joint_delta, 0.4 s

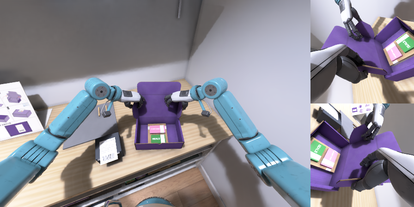R joints 41 22 -28 100 53 -76 -39, 529 -107 991, 28 2 -96, 32 94 11, 62, tips 14 13 126, 21 86 127, 5 93 125. L joints 44 27 -36 100 56 -71 -33, 529 102 990, 28 -1 -96, -34 93 -11, 10, tips 14 -39 121, 20 -59 123, 4 -69 124. Torso joints 370. Base. Head 0 46. Camera 128 0 1428, 70 0 -72, 0 -100 0

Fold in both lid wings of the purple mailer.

R451476506567373518660464t502523494i500481496m499482499 L453480510566368510669535t502524504i501485503m499495502 B500500500
